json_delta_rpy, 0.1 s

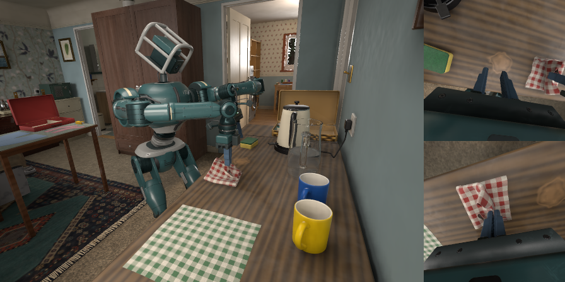R 515 -25 60, 0 0 -100, -40 92 0, 2. L 427 132 108, 26 11 -96, 39 -92 0, 28. Base. Camera 1073 -568 413, -73 61 -32, 65 76 -4

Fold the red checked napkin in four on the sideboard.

{"right": {"position": {"x": -1.8, "y": 4.0, "z": -10.4}, "grip": 0.01}}
